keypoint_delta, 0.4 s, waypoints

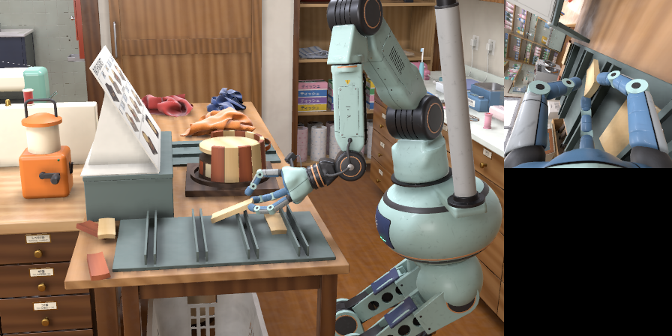R 1 564 1541, -92 38 7, 38 93 -4, 31, tips 0 -19 143, 24 10 145, -24 10 145. Base. Camera 633, 0 30 95, 100 0 0

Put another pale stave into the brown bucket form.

R473456504523563499526529499t500500500i489498496m511498496 B500500500
